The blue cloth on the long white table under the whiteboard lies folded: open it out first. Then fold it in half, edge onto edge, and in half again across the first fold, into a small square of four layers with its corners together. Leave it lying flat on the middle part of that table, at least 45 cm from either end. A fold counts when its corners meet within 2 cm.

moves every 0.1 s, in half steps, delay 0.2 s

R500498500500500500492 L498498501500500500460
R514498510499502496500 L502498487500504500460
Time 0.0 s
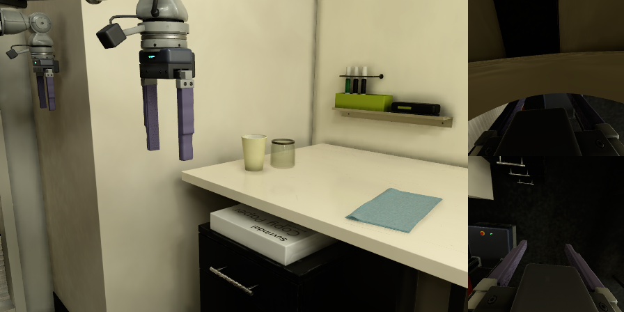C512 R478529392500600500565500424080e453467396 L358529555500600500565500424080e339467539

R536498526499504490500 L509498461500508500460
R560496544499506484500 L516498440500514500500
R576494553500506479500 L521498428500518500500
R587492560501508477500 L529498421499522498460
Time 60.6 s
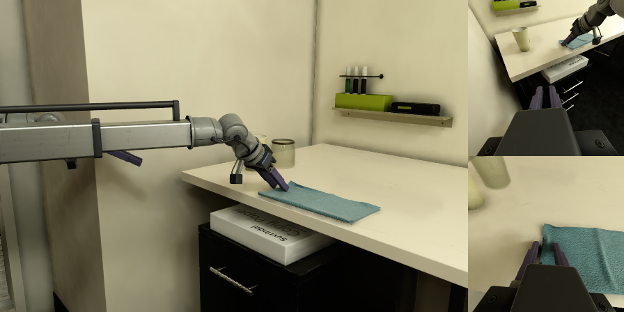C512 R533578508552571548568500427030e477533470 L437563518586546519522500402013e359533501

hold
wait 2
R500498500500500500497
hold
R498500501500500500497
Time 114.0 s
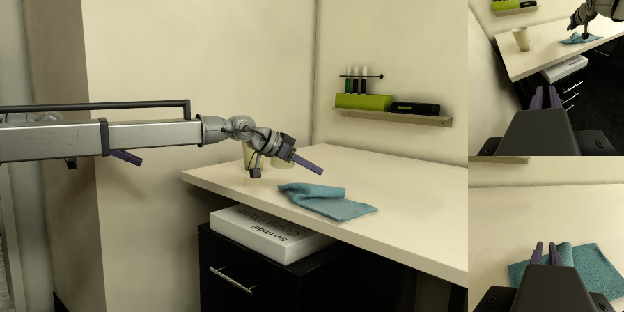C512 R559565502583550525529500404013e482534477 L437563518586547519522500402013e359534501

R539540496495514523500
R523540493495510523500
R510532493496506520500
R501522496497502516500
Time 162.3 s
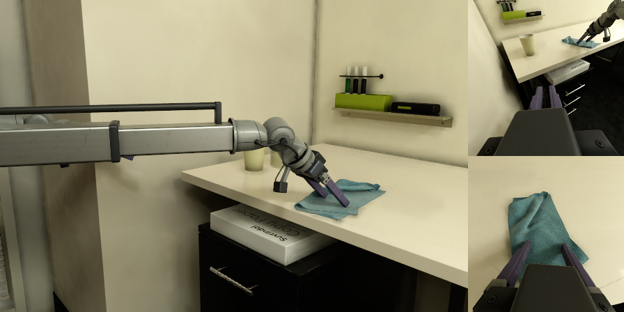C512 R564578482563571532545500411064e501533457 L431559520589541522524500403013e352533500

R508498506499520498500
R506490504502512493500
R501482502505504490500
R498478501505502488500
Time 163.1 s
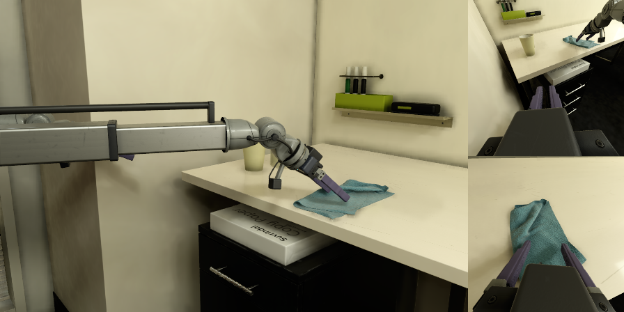C512 R566574483571565526534500406064e497533461 L432559520589541522524500403013e352533500

hold
R500494494501492497497
R503488489503482495496
R506484481504476492500
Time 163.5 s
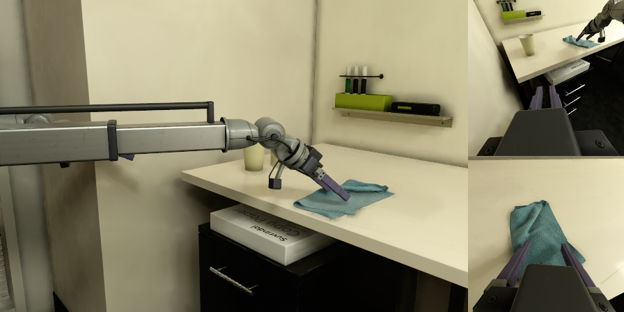C512 R566574483572565526534500406064e497533461 L432559520589541522524500403013e352533500

R508484480504472492500
R510486478503468495497
R511488475503464495500
R514492472501464497497
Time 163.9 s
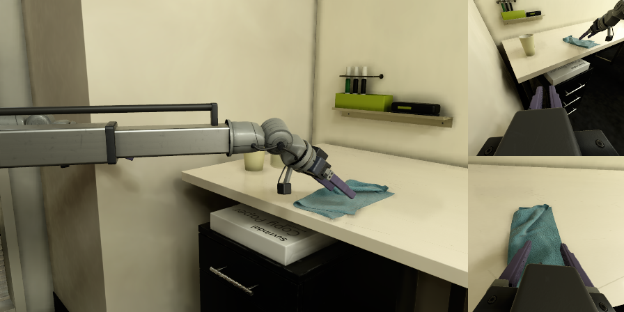C512 R568572478567561542553500415057e501533448 L431559520589541522524500403013e352533500

R515496474501466497500
R514498479500470500497
R512500479500474500500
R510502484498480501497
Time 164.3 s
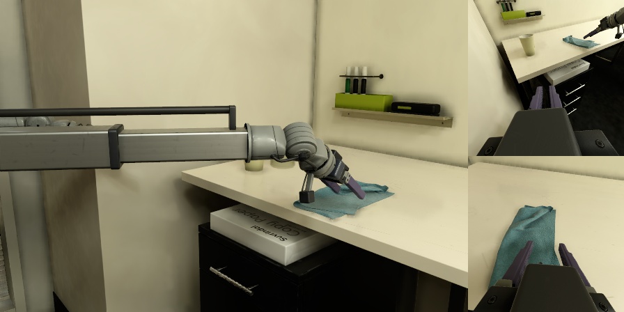C512 R571571473557560557571500429051e508533437 L432559520589541522524500403013e352533500

R508502487498484501500
R504500494500490500497
R501498497500498500500
R497498499500500500497
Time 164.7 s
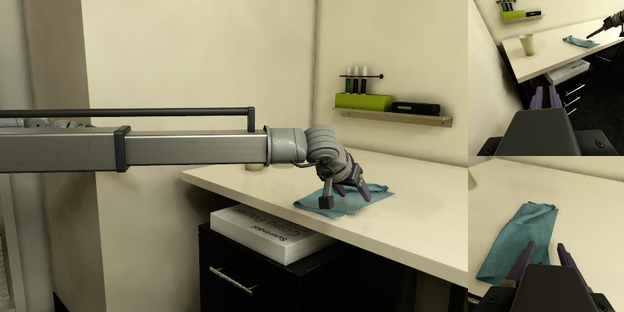C512 R573572470548561563580500440045e517533429 L432559520589541522524500403013e352533500

hold
R498496501500500500497
hold
R498496501500500500497
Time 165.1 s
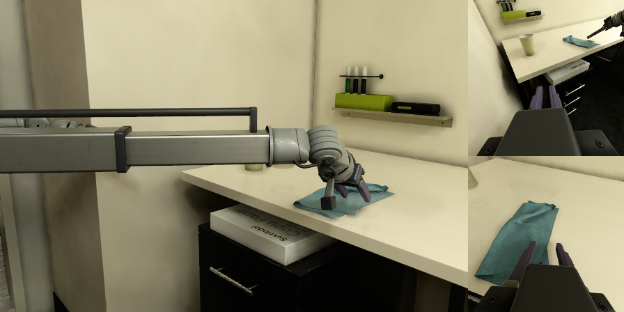C512 R573572470547561563580500440039e518533429 L432559520589541522524500403013e352533500

hold
R498498501500500500497
hold
R499500503498502501497
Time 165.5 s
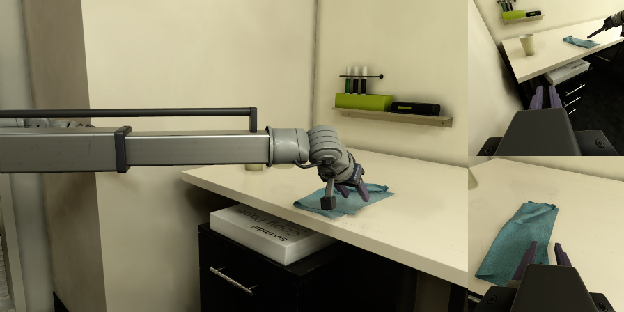C512 R573572470547561564580500440033e518533429 L432559520589541522524500403013e352533500

R497510503495504504500
R495518504490508507500
R497520503490510507500
R497516503492510507500
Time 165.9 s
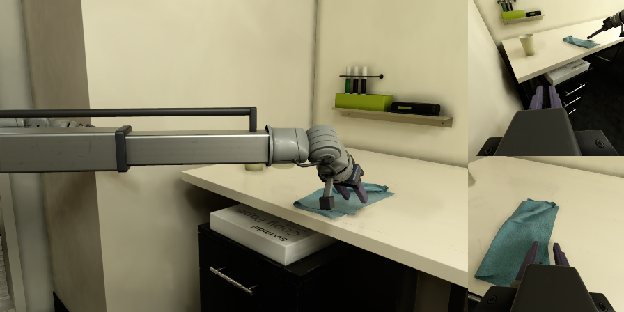C512 R573574470547564561579500439030e518533430 L432559520589541522524500403013e352533500

R498512501493508504500
R498508501495506504500
R500504500497504503500
hold
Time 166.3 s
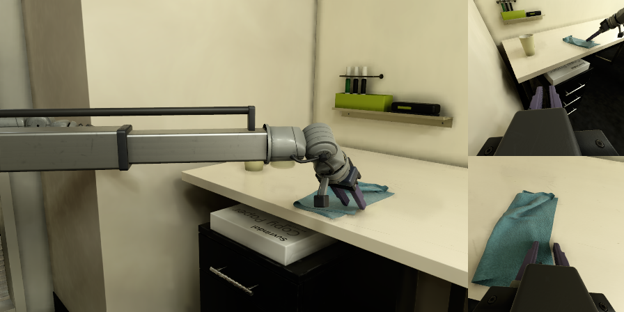C512 R572577470548570553574500433030e517533435 L432559520589541522524500403013e352533500

hold
hold
R498496501
hold
hold
R498496501499500498497
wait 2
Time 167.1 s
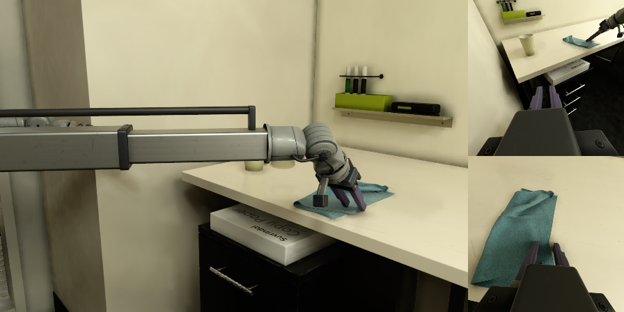C512 R572578470548571552574500433030e517533435 L432559520589541522524500403013e352533500

R498496501502500499497
hold
R500498500500500500497
hold
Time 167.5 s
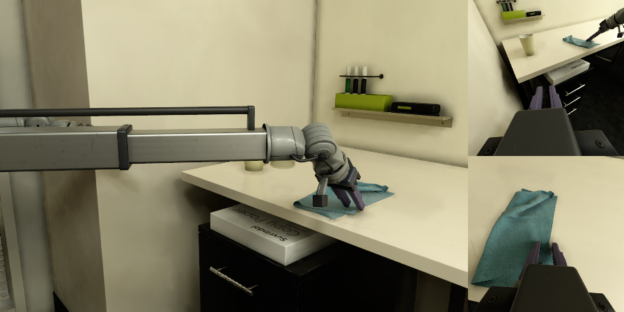C512 R572578470548570553574500433024e517533435 L432559520589541522524500403013e352533500

R498498501500500500497
R498496501
R498496501500500500497
hold
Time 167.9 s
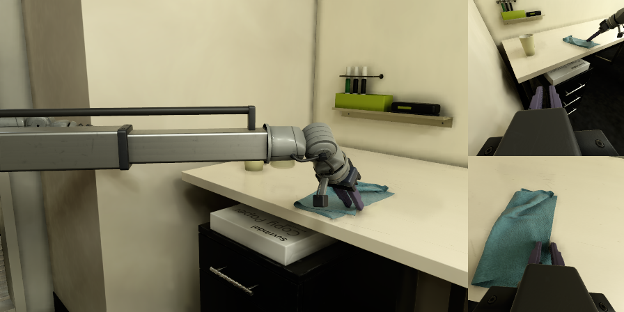C512 R572578470548571552574500433018e517533435 L432559520589541522524500403013e352533500

R498496501500500500497
hold
R498496501500500500497
hold
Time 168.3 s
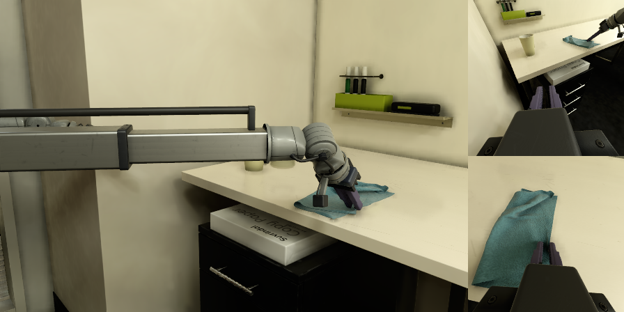C512 R572578470548570552574500433012e517533435 L432559520589541522524500403013e352533500

R498496501499500498497
hold
R499498503500500500500
hold
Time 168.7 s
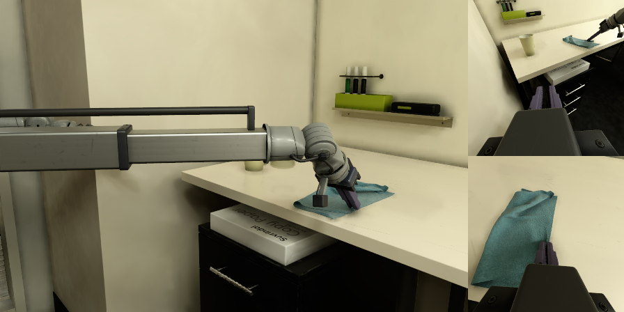C512 R572578470548570552574499433002e517533435 L432559520589541522524500403013e352533500

hold
hold
R498490501505494496500
R496482501508488493500
R496476501510486491500
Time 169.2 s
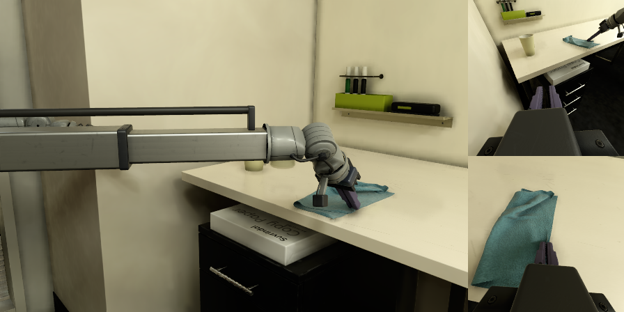C512 R572578470548570553574500433002e517533435 L432559520589541522524500403013e352533500

R493474504511486490500
R491474505512486492500
R492476507510486493500
R492478507508488493500
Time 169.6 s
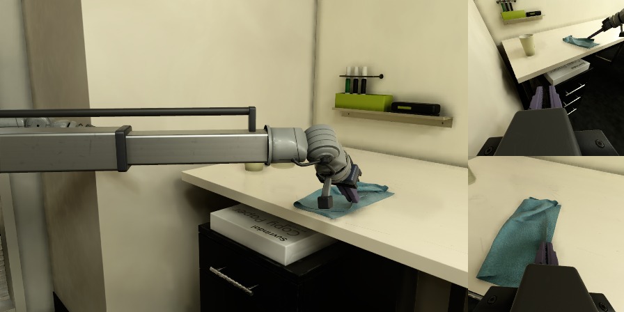C512 R571573471546562564581500442002e518533430 L432559520589541522524500403013e352533500

R491482505509490495500
R494488502
hold
R499496503
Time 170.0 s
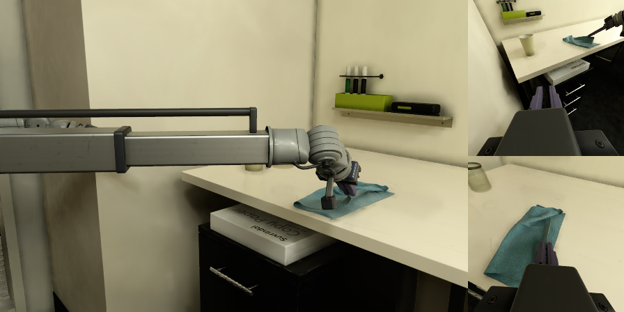C512 R570570472543557570585500448002e518533427 L432559520589541522524500403013e352533500

hold
R497494503501500497500
R487480506508502493500
R477464514516504491500
R461450523521506487500
R450444533522508484500
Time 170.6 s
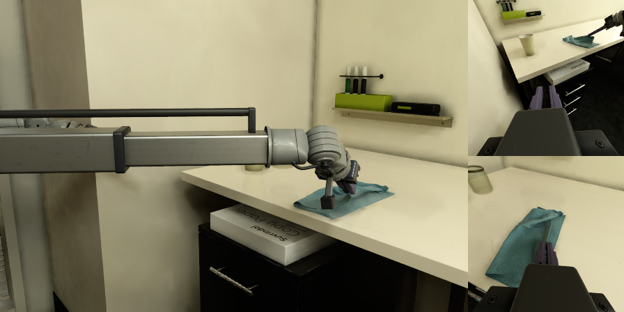C512 R569568473544555571585499447002e516533427 L432559520589541522524500403013e352533500

R436446542520510485500
R427454549519512488500
R422464552514514491500
R419476556508514493500
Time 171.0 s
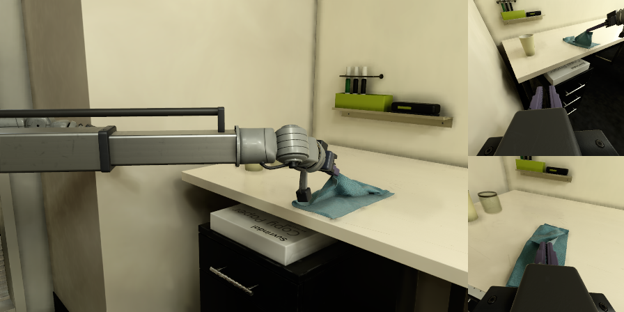C512 R559558479553539575582499442002e501533430 L432559520589541522524500403013e352533500

R421496555501514497500
R423514554495514504500
R426532556489514510500
R431544554484512516500
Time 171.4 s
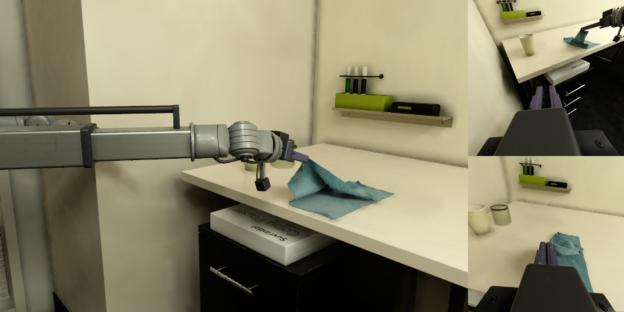C512 R541554492563533570574500433002e474533446 L432559520589541522524500403013e352533500

R445554549481510521500
R456558546480510521500
R469554535480508521500
R476546524483506518500
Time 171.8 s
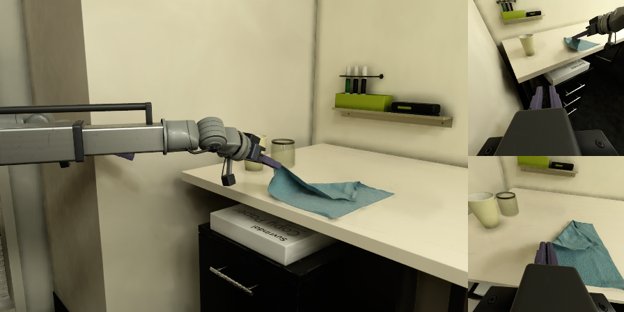C512 R529563502564547561569500428002e465533457 L431559520589541522524500403013e352533500

R486536515486504515500
R489528512489502512500
R494516506494500508500
hold
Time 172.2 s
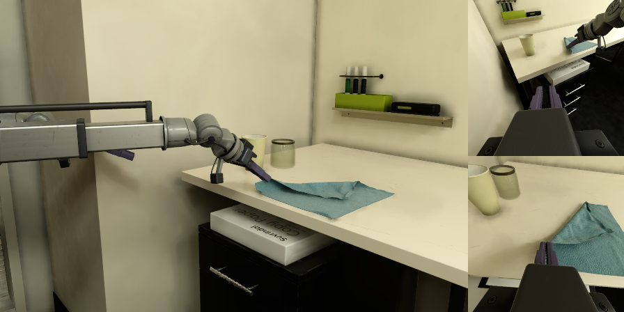C512 R524573508559562551565500424002e463533467 L431559520589541522524500403013e352533500

hold
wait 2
R500498500499500498512
hold
hold
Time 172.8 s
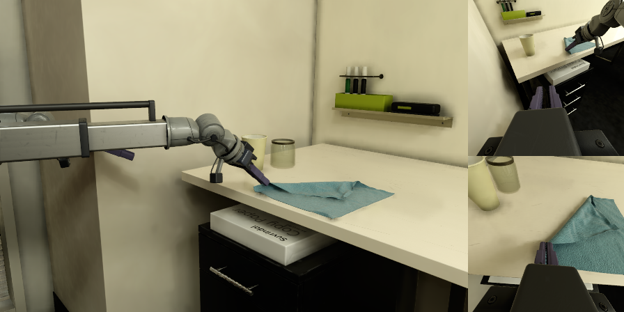C512 R523575509557566549565500424002e464533469 L431559520589541522524500403013e352533500

hold
hold
hold
hold
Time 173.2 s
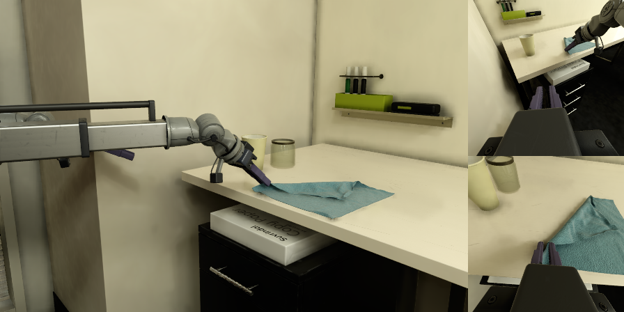C512 R523575509557566549565499424014e464533469 L431559520589541522524500403013e352533500

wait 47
R498498501
R494502506501500502500
R486506515499500503500
R480506523497500503500
R474502529
R472492530503500497500
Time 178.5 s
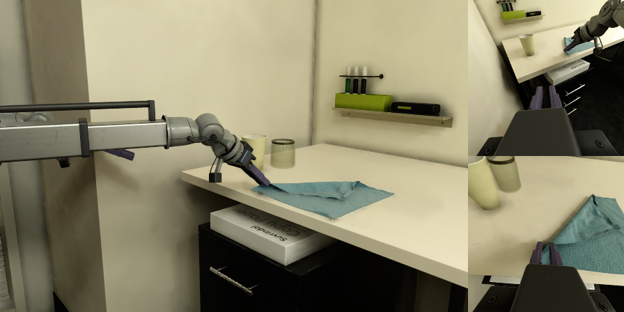C512 R522576510556567549565500424014e463533471 L431559520589541522524500403013e352533500

R474480529508500491500
R485464518513502483500
R499450503518506477500
R519448481518514477500
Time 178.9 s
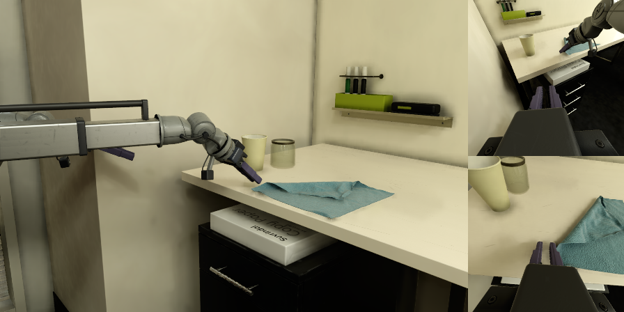C512 R516574517558564550565500424014e456533475 L431559520589541522524500403013e352533500

R537456465515524482500
R549468457510530486500
R554476453505534490500
R554484453502536493500
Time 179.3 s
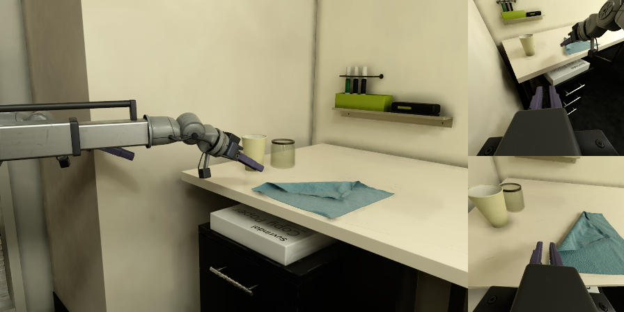C512 R521564512573549548555500416014e453533472 L431559520589541522524500403013e352533500

R553492456501536496500
R550498461502536499500
R551500463501536502500
R552502464501536502500
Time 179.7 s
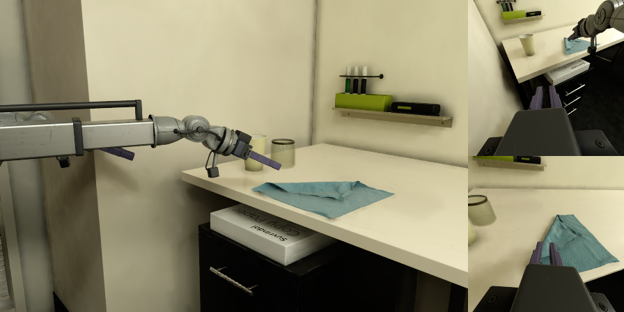C512 R532562503584546531535499406014e456533474 L431559520589541522524500403013e352533500

R550502465499536503500
R546504468499536503500
R546506473499538504500
R544508475501536504500
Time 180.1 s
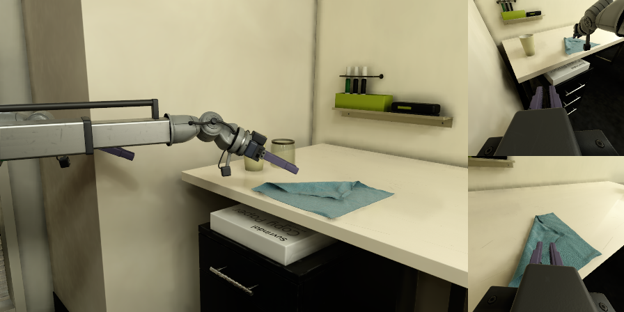C512 R543563495588547509510500400014e465533480 L431559520589541522524500403013e352533500

R540508481502534506500
R533510485500530506500
R527512491500526506500
R521512493502520506500
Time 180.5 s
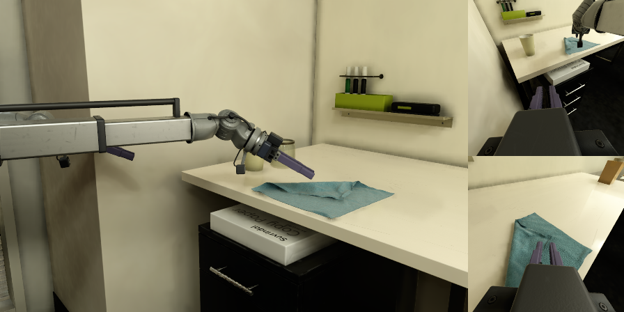C512 R552565490585550486484500401014e476533488 L431559520589541522524500403013e352533500

R515510495502516506500
R510506497501510504500
hold
hold
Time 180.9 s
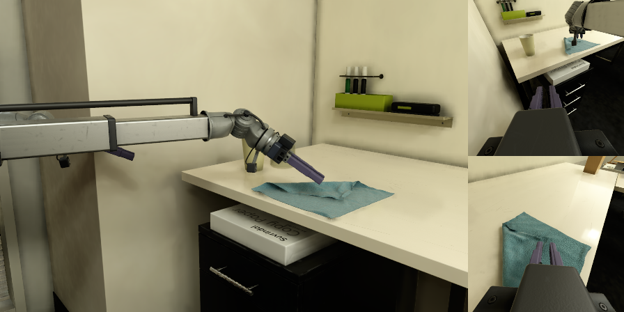C512 R557568488579555473468500405014e485533494 L431559520589541522524500403013e352533500

hold
hold
R505504503501508504516
R512512505502516508500
R517524507506520513500
